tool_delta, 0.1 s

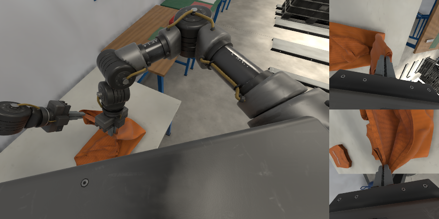R -222 474 145, -32 88 -34, 46 46 76, 3. L -379 475 224, 29 85 44, 44 -53 73, 3. Base. Head -12 62. Camera 730, 0 88 47, 100 0 0

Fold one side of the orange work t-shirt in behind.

R500505497500501501497 L500508505500499502499 B499500509
